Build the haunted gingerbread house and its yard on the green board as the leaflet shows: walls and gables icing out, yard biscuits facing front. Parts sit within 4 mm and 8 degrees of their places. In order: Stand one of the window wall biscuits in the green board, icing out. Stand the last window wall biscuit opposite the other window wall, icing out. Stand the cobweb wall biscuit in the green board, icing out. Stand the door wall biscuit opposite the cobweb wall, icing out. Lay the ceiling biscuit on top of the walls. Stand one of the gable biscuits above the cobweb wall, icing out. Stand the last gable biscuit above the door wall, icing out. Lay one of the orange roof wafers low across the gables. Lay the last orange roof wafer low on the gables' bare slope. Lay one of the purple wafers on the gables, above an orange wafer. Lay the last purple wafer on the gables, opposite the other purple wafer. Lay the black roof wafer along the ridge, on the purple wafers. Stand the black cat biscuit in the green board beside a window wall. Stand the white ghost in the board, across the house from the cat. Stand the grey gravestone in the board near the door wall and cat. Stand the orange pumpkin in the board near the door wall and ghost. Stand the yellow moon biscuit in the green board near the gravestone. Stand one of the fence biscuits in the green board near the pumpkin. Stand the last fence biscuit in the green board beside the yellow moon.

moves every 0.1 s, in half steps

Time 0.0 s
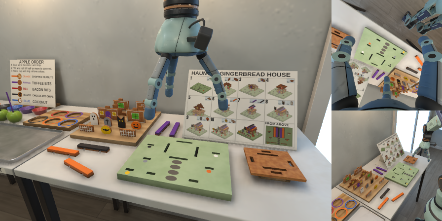C519 R507523338501600501403501524142t500418647i571541647m429541647e435420310

hold
B504498500
B514492499
B527485497
B539478496
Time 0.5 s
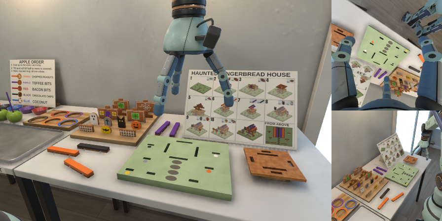C519 R513523343501600501403501525142t500418647i571541647m429541647e440420315

B547473495
B550471495
B548473495
B542477496
B533482497
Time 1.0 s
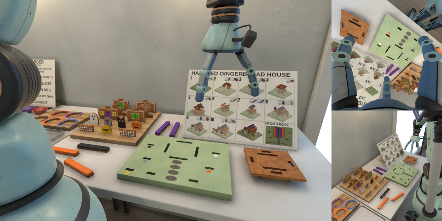C519 R535524363501600500404501526142t500418647i571541647m429541647e460420335

B519489498
hold
hold
hold
hold
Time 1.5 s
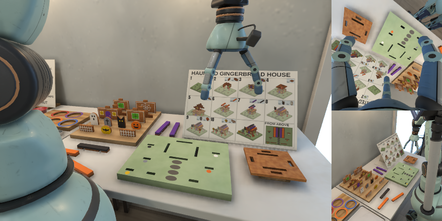C519 R536523364501600501404501527142t500418647i571541647m429541647e464420339

hold
hold
hold
R488496512500506500500t500502500i498499500m502499500
R474496531499516498500t500512500i490494500m510494500
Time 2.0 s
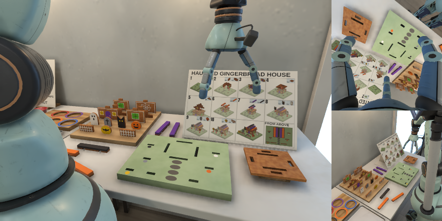C519 R535523367501600500405501530142t500420647i569540647m431540647e464420339

R457506552499526498500i490494500m510494500
R443518569499534498500t500510499i491495499m509495499
R432528580499540498500t500507499i491495499m509495499
R427534587499542498500t500506500i490495500m510495500
R425536587499544498500t500506500i489494500m511494500
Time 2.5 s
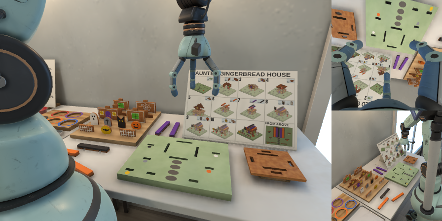C519 R520528385503600499418503557112t500434646i555532646m445532646e459420343

R426536589499544498500t500506500i489494500m511494500
R426536589497544499500t500507500i490494500m510494500
R426536589500546500500t500508500i490494500m510494500
R426536589500546500500t500508500i490494500m510494500
R426536589499544498500t500509500i490494500m510494500
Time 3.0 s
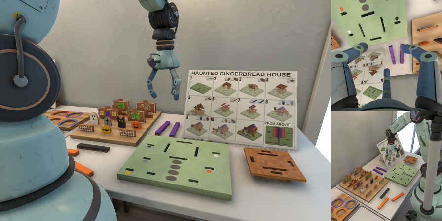C519 R498539411503600495452506587078t500446646i538522647m462522647e458424355

R427536589497544499500t500509500i490494500m510494500
R426536589498546501500t500511500i490494500m510494500
R428536586500544500500t500512500i496497500m504497500
R426538589500544500500t500512500i496497500m504497500
R426538589500544500500t500512500i497498500m503498500
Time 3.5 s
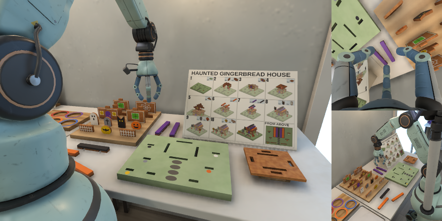C519 R478549435501600492491508599052t500463647i528516647m472516647e456433373

R427538589498544501500t500503499i493496498m507496498
R435538581498542501500t500513496i479488492m521488492
R441538574500538500500t500504499i495497498m505497498
R456534554501528502500t500515496i487493494m513493494
R473528534501516502500t500497502i511507504m489507504
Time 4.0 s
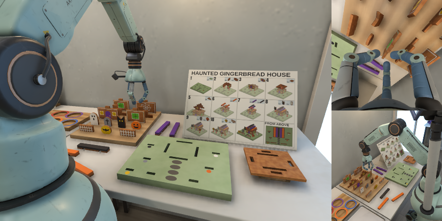C519 R463558454498599490523510597021t500477643i514508642m486508642e452447389

R489516516503508501500
Rt500492503
hold
hold
R498512501t500505500i496497500m504497500
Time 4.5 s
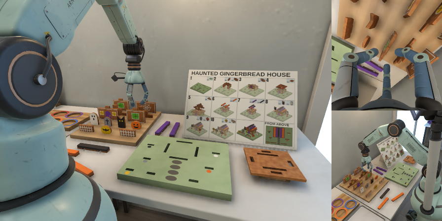C519 R462560455497600491525509596043t500470646i525515646m475515646e451449390

R498524501t500512500i490494500m510494500
R498536501
R500542500t500512500i490494500m510494500
R500538500t500502499i497498499m503498499
R500530500t500505498i493496497m507496497
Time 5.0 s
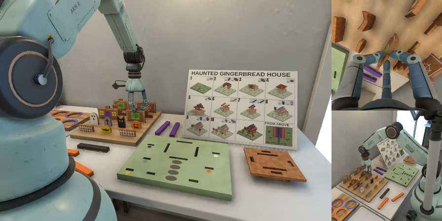C519 R461570456497600491525509596017t500484646i514508646m486508646e452453394

R500516500t500501500i499500500m501500500
Rt500504499i496498499m504498499
Rt500506498i494496497m506496497
Ri494496497m506496497
hold
hold
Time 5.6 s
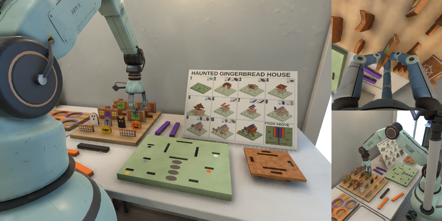C519 R461571456497600491525509596008t500486646i509507644m491507644e452454394

R500482500
R500460500500498500500
R506438493500494500500
R516426482500488500500
R540430456500472500500
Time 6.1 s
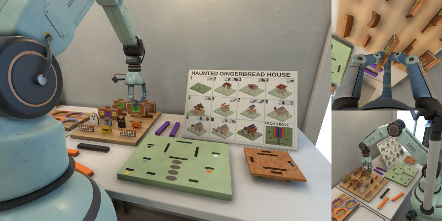C519 R463559454498600491521509597008t500486646i509507644m491507644e452447389

R563446433500456500500
R578472418500446500500
R580498413498444501500
R581510410498442501500
R583512409500442500500
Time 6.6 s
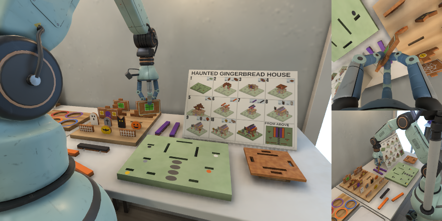C519 R480553435501600492479508597008t500486646i509507644m491507644e458436375

R583514409500442500500
R583514409499442498500
R582516412499442498500
R582514412500440500500
R582514412500440500500
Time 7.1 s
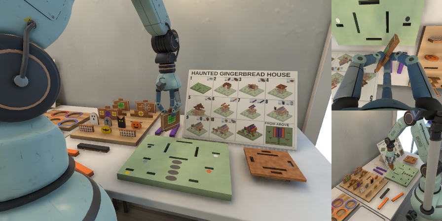C519 R505557408506600495428508568008t500486646i509507644m491507644e466431365

R582516412500442500500
R577516416499446498500
R568518426499452498500
R546524449497466499500
R524528474497482499500
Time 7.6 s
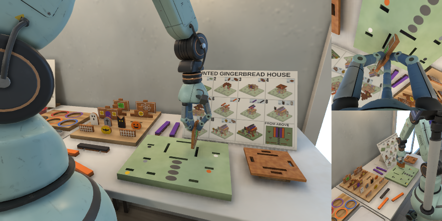C519 R523561388508600498406508532008t500486646i509506644m491507644e475431358

R509520492500492500500
hold
R500500500499500498500
hold
hold
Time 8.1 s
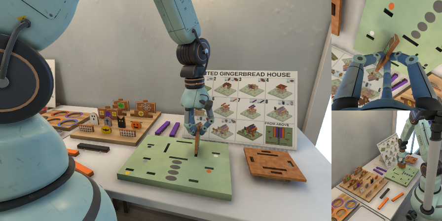C519 R525565386508600498404509526008t500486646i509507644m491507644e477433359

R498506501498500496500
R496510502498500495500
R496512502
R498510501
R499510498
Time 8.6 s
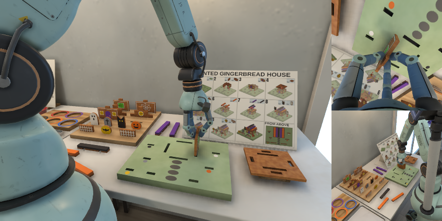C519 R524567387511599496404511526008t500486646i509507644m491507644e477433360

R499512498
R500512500
R500512500
R500508500502500499500
hold
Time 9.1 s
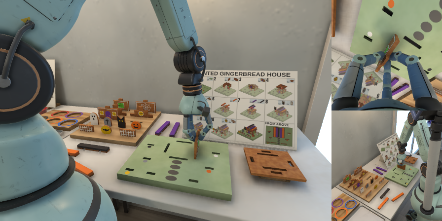C519 R524570386511599496404511526008t500486646i509507644m491507644e479435361

hold
hold
Rt500503498i499498499m501498499
R500502500t500496500i506502501m494502501
Rt500487501i514507502m486507502
R500496500t500485501i517508502m483508502
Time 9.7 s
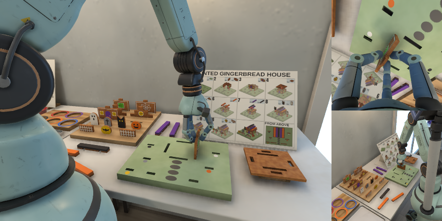C519 R524570386511599497404512526024t500478646i516510645m484510645e479435362

R500480500t500488501i513507502m487507502
R499464503
R487454515500502500500
R472450532501504502500
R451458558501508502500
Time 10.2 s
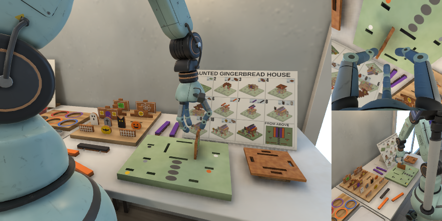C519 R521561390511599497405511528044t500470647i526515647m474515647e473430358

R433474582502512504500
R423490593503512503500
R420498596504512505500
R423500593504512505500
R421500594504512505500
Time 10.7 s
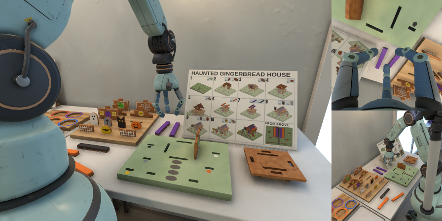C519 R499557416508600499409508540044t500470647i526515647m474515647e464431366

R419500594503512503500
R420502596503514503500
R422502595506514504500
R421502594506512504500
R423502593506512504500
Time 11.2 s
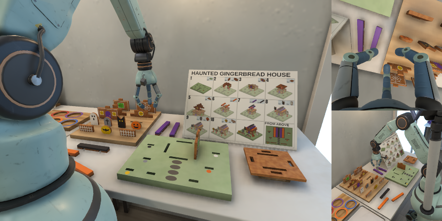C519 R477557442505600502414504551044t500470647i526515647m474515647e456437377

R420500596506512504500
R421500594505512502500
R423502593505512502500
R420502596505512502500
R421500594505512502500
